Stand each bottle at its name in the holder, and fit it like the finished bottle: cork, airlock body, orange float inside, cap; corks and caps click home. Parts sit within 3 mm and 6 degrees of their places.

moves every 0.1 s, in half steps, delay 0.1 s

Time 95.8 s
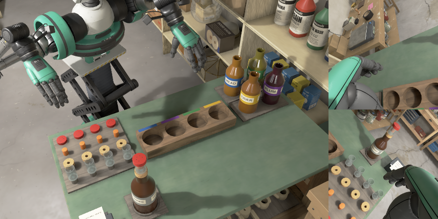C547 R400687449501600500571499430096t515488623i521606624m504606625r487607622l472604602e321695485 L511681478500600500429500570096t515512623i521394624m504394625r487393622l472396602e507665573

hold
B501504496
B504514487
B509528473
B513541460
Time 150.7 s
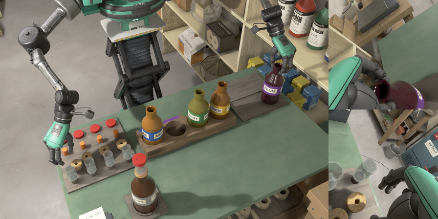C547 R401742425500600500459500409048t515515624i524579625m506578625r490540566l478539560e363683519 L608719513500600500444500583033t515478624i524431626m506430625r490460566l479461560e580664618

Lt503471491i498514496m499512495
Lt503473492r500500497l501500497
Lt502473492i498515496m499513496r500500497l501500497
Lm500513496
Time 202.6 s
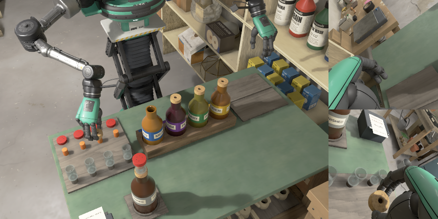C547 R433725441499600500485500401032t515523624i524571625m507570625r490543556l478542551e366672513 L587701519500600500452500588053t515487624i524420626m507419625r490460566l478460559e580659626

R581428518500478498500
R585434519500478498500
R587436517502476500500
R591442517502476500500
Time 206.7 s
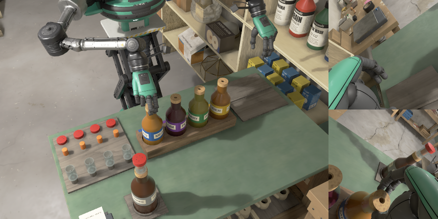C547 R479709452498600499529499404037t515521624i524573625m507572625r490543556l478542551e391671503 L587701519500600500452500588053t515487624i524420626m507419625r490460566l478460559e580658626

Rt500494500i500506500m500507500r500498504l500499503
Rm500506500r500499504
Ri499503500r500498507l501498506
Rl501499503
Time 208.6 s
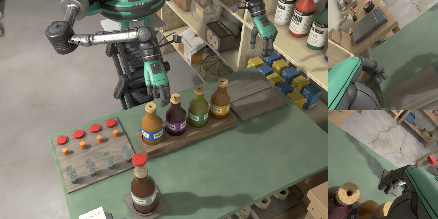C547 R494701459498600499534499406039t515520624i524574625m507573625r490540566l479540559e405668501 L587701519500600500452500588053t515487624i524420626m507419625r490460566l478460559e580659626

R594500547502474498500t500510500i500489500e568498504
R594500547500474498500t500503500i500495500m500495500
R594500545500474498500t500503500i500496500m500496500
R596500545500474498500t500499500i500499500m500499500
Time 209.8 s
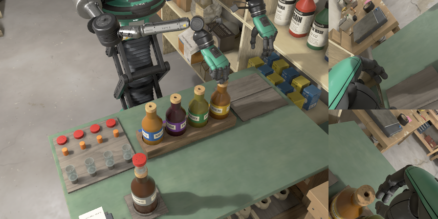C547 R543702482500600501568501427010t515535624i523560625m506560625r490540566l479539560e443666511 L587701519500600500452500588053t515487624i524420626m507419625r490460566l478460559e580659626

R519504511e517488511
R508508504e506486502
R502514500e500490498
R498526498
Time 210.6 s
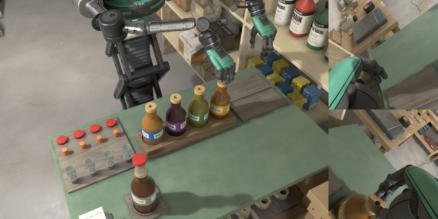C547 R547705484501600500569499427013t514533624i523561625m506561625r490540566l478539559e445665512 L586700520500600500452500588053t515487624i524420626m507419625r490460566l478460559e580659626

Rt502518495i499492498m499491497r500500497
Rt504526490i498487496m499489495l501500497
Rt504525490m499491496r500500498
R496534502t501508496i499495499m500498498r500500499l500500499
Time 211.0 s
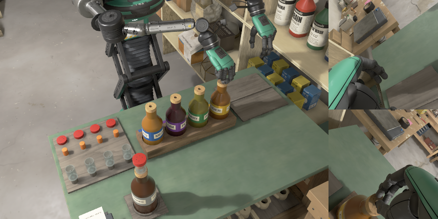C547 R548705484502600499569498427000t516547620i522556622m506553622r490540563l479539557e445665512 L587701520500600500452500588053t515487624i524420626m507419625r490460566l478460559e580659626

R492522504t500493502i501503502m501506502r500500502l500500502
R486504501t499484505i501507503m501510504
R478488495t499486505i501505503m501507503
R459478482500504504500i501503502r500500502l500500502
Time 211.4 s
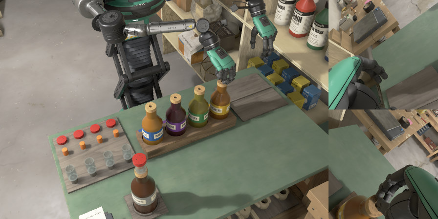C547 R547705484501600500569500427006t515538622i523561624m506559624r490540565l479539558e444665511 L587701520500600500452500588053t515487624i524420626m507419625r490460566l478460559e580659626

R441474471500510502500i500500501
R428482466500514500500e440490469
R424494466500516500500i500499500
R431502470500514500500
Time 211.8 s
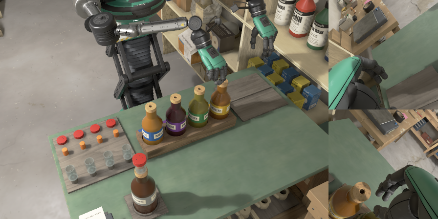C547 R535701479500600500563500423013t515533625i524562626m507561625r490540566l479539560e433663505 L587701519500600500452500588053t515487624i524420626m507419625r490460566l478460559e580659626

R445508475502510502500
R463506482
R478506491
R492504498500500500500
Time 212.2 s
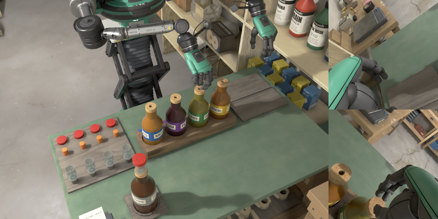C547 R525702474500600500559500419013t515533625i524561626m507561625r490540566l479539560e426664503 L587701519500600500452500588053t515487624i524420626m507419625r490460566l478460559e580659626

hold
hold
hold
R500506500
R500514500
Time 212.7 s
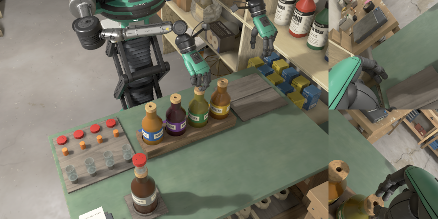C547 R524703474500600500558500419013t515533625i524561626m507561625r490540566l479539560e425665503 L587701519500600500452500588053t515487624i524420626m507419625r490460566l478460559e580659626

R500526502
R500532502
R498538504
R498544502
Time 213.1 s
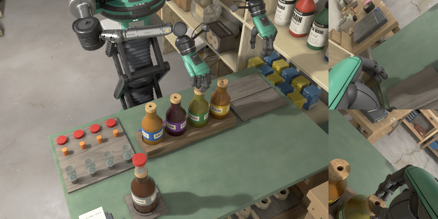C547 R524705474501600499558499419013t514533624i524561626m507561625r490540566l479539560e425666503 L587700520500600500452500588053t515487624i524420626m507419625r490460566l478460559e580659626

hold
R500544500i500498499
hold
Rt501496501i500500499m500503501
R500536500t501495501
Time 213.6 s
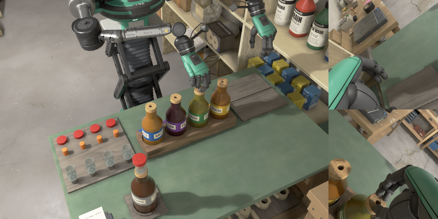C547 R524705474501600499558499419013t514534624i524563625m507561625r490540566l479539560e425666503 L587700520500600500452500588053t515487624i524420626m507419625r490460566l478460559e580659626

R500526498t502494501
R494506494t502493501i500499500
R484488491502502502500t501497502m500500501e486486495
R463478480500506502500t501503499m500498499
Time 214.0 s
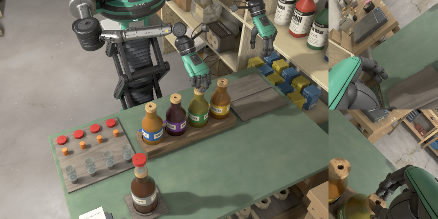C547 R523704474500600501558501419017t516530624i524563625m507563625r490540566l479539560e424666503 L587701519499600500452500588053t515487624i524420626m507419625r490460566l478460559e580659626

R443472473498512500500t501522493i498492498m499490496r500500498l500500498
R428484466500516500500t504534484i497485494m499483492r500500497l501500497
R424494464500520500500t499496502i500501501m500502502r500501500l501500500
R432504466500516500500i501504502m500507503l500500501
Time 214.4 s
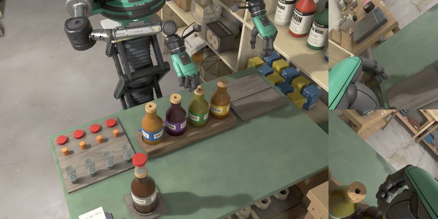C547 R510701468500600500550500413000t517548619i522557623m506553622r490540564l479539558e414664501 L587700519500600500452500588053t515487624i524420626m507419625r490460566l478460559e580659626

R445506471500512500500m500508503r500500502
R465508480l500500501
R481506489
R492504498t500499500
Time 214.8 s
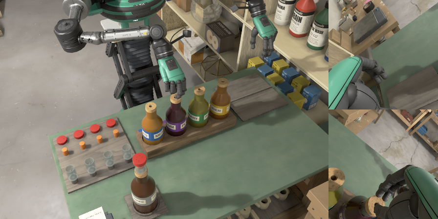C547 R502702463500600500545500411012t515534625i523560625m506561625r490540566l479539560e407666500 L587701519500600500452500588053t515487624i524420626m507419625r490460566l478460559e580659626

Re498492500
hold
R500498500
hold
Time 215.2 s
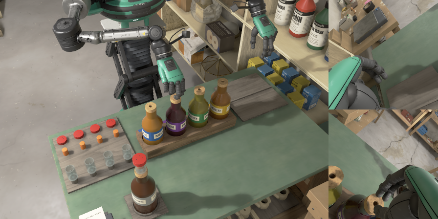C547 R502702463500600500545500411012t515533624i523560625m506561625r490540566l479539560e407665500 L587701519500600500452500588053t515487624i524420626m507419625r490460566l478460559e580658626

R500504500
R500510500
R500522502
R500530502
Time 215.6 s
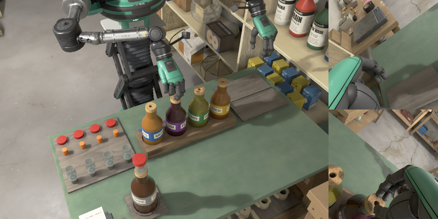C547 R502704463500600500545500411012t515533624i523560625m506561625r490540566l479539560e406666501 L587701519500600500452500588053t515487624i524420626m507419625r490460566l478460559e580658626

R500534502
R498540500i501501500
R498544500
Rt501498501
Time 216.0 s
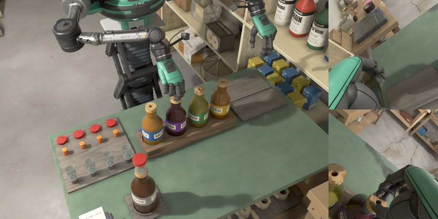C547 R502705464501600499545499411011t514535624i524561625m506561625r490540566l479539560e406666501 L587700520500600500452500588053t515487624i524420626m507419625r490460566l478460559e580658626

R500542496t501497501i500500501
Rt501498500i500501500
R500538496t501498500
R498530498t501498501m500501501
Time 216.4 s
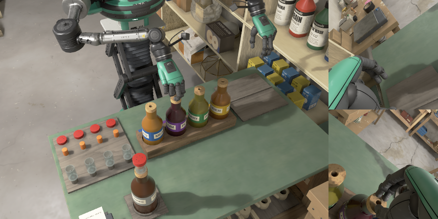C547 R502705464501600499545499411011t514534623i524560625m506561625r490540566l479539560e406667501 L587700520500600500452500588053t515487624i524420626m507419625r490460566l478460559e580658626

R494516496t501497502i500503501m500502501
R488496491m500503501
R473482483502504502500t501502500i499500500m500498500
R453474475500510502500t501515495i499492498m500491497r500500498l500500498
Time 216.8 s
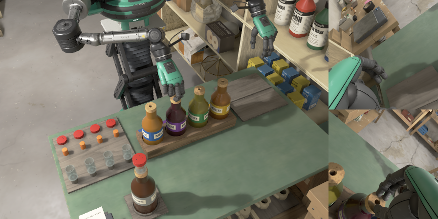C547 R500704462500600501544501410015t515533625i523562625m506562625r490540566l479539560e405666501 L588701519499600500452500588053t515487624i524420626m507419625r490460566l478460559e580659626

R435478471500516500500t499500500i500498500m500499500r500501500l500499500
R426488466498520500500t500496501m500502501e448492503
R428500464500520500500r500500501l500500501e448492505
R438506469500516500500t500496501
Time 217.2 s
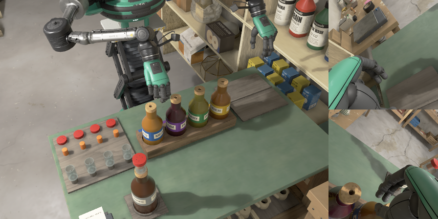C547 R486701456500600500533500406011t515534624i523560625m506561625r490541566l479538560e396664501 L587701520500600500452500588053t515487624i524420626m507419625r490460566l478460559e580659626

R455506478500510500500
R473506487
R486504493
hold
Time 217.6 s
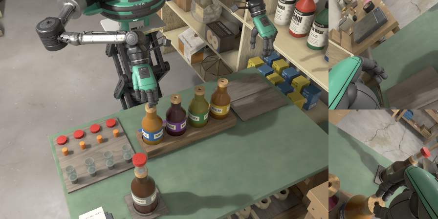C547 R480702453500600500529500404013t515533624i523560625m506561625r490540566l478539560e391665502 L587701519500600500452500588053t515487624i524420626m507419625r490460566l478460559e580658626

hold
hold
R500508500
R500518500
R500528500
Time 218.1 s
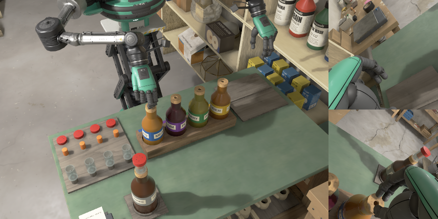C547 R479704453500600500529500404013t515533624i523560625m506561625r490540566l478539560e391665502 L587701519500600500452500588053t515487624i524420626m507419625r490460566l478460559e580658626

R500534500
R498538500
R498544500
R498546498i501501501
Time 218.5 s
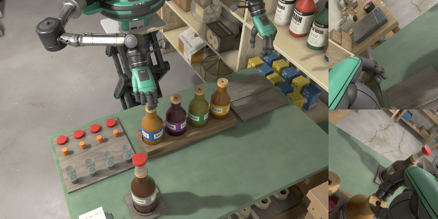C547 R480705453501600498529498404013t515533624i523561625m506561625r490540566l478539560e390666502 L587700520500600500452500588053t515487624i524420626m507419625r490460566l478460559e580658626

hold
R498544498504500504500
Rt501497500i501504500m500503500
R498536498i501505500
R498526498t501497501m500504501
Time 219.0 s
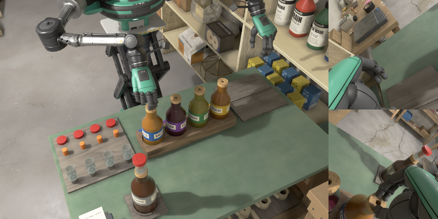C547 R480705453501600499529498404013t515533624i524560625m506561625r490540566l478539560e391666502 L587700520500600500452500588053t515487624i524420626m507419625r490460566l478460559e580658626

R500510498t501496502i501505501
R500494496t501495502
R500488496t501494502m500503501
R500484498m500503501
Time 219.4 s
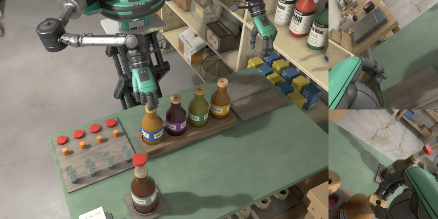C547 R480704452500600500529501404020t516530625i524565625m506564626r490540566l478539560e391666502 L587701519500600500452500588053t515487624i524420626m507419625r490460566l478460559e580659626

Rt500501500i499499501m500499500
Rt499502499i499498500
Rm500498499
Ri500498499
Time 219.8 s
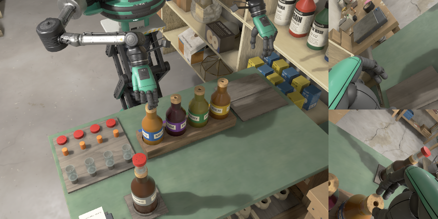C547 R480702452500600500529500404019t515530625i524564626m506564626r490540566l478539560e391665502 L587700520500600500452500588053t515487624i524420626m507419625r490460566l478460559e580658626

hold
R494498498t500495500i500505500m500506500
R484496493t500489500i500511500m500511500
R469502482500498500500t500488500i500512500m500512500
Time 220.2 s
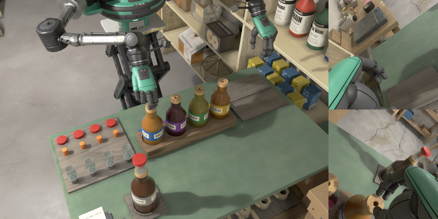C547 R479702452500600500529500404023t515528624i524566625m506566625r490540566l478539560e390665502 L587701519500600500452500588053t515487624i524420626m507419625r490460566l478460559e580658626

R452516467500494500500e464500508
R440534455500494500500e457506512
R439552447500494500500e461512512
R445566445
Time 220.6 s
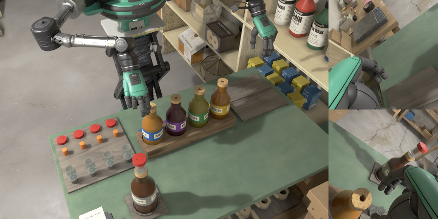C547 R469707445500600500532500405043t515518624i524576625m506576625r490540566l478539560e383667504 L587701519500600500452500588053t515487624i524420626m507419625r490460566l478460559e580658626

R451578445500496500500
R457580450500496500500
R462578456500496500500
R468564464
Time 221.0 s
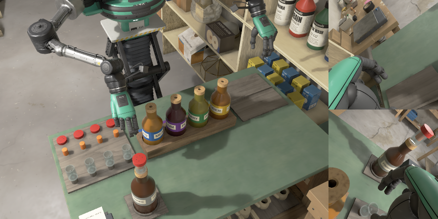C547 R460722435500600501535501406044t515517624i524576625m506576625r490540566l478539560e381672506 L587701519500600500452500588053t515487624i524420626m507419625r490460566l478460559e580659626

R479544477498498500500
R489524487
hold
R498502500500500500500
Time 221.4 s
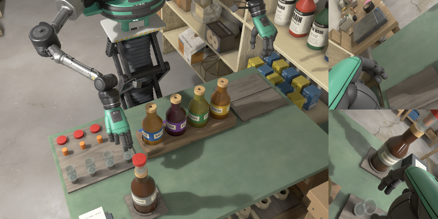C547 R456730430500600500536500407044t515517624i524576625m506576625r490540566l478539560e381674506 L587701519500600500452500588053t515487624i524420626m507419625r490460566l478460559e580659626

hold
hold
R500512502
R500526506
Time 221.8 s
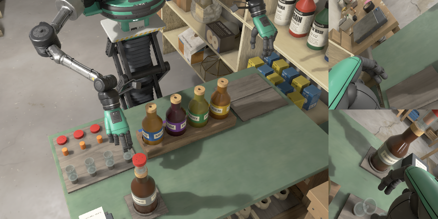C547 R456730430500600500536500407044t515517624i524576625m506576625r490540566l478539560e380674506 L587701519500600500452500588053t515487624i524420626m507419625r490460566l478460559e580659626

R500542508
R500546506t500502500i500498500m500498500
R498542504t501506500r500500499
R498528502t500502500r499500500
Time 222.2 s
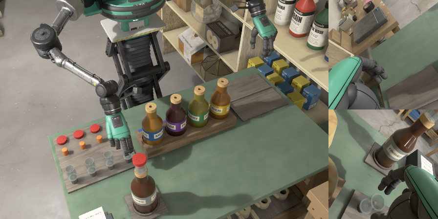C547 R456739431500600500536500407040t515519624i524575625m506575625r490540566l478539560e381677507 L587701519500600500452500588053t515487624i524420626m507419625r490460566l478460559e580659626

R498514500r499500500
Rt500498500r500500501
R500500500r501500500
Rt500503500i500498500m500498500
Rt500505500i500496500m500495500
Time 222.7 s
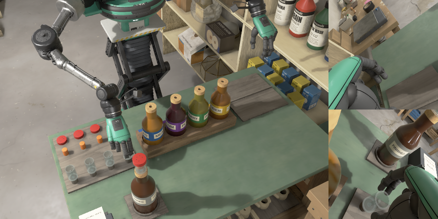C547 R455741431500600500536500407039t515520624i524574625m506574625r490540566l478539560e381678507 L587701519500600500452500588053t515487624i524420626m507419625r490460566l478460559e580659626

Ri500496500
Rt500504500i500496500m500495500
Rt500504500i500496500m500495500
Rt500499500i500495500m500495500
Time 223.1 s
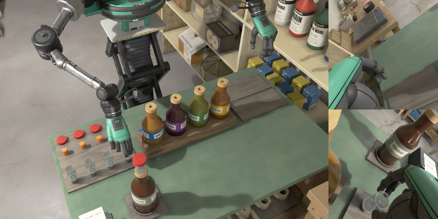C547 R455741431500600500536500407030t515524625i524569625m506569625r491540566l479539560e381678507 L587701519500600500452500588053t515487624i524420626m507419625r490460566l478460559e580659626

Rt500503500i500499500m500499500
Rt501508498i499498499m500498499r499500498l500500499
Rt501515496i499497499m500497498r500500497l501500497
Ri499495499m500495498
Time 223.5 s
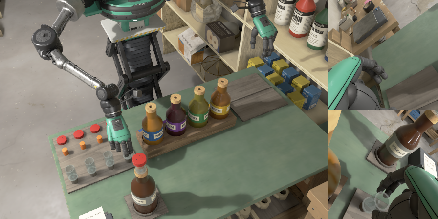C547 R455741431500600500536500407028t515526624i524569625m506568625r490540565l479539558e381678507 L587701519500600500452500588053t515487624i524420626m507419625r490460566l478460559e580659626

Ri499493499m500493498r500500497l501501497
Rr500500497l501500497
hold
Rr500500497l500500498
